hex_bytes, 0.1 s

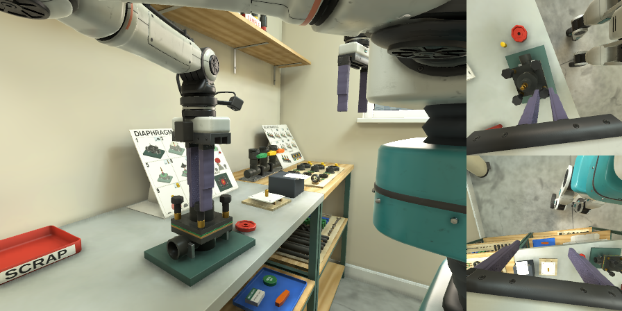R 345 -37 745, 0 100 0, -73 0 -68, 128. L -64 159 486, 0 100 0, 68 0 -74, 24. Base. Camera 1113, 0 13 99, 100 0 0

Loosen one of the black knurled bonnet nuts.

8008008008008008000008018008008017E4A4CB16800800800
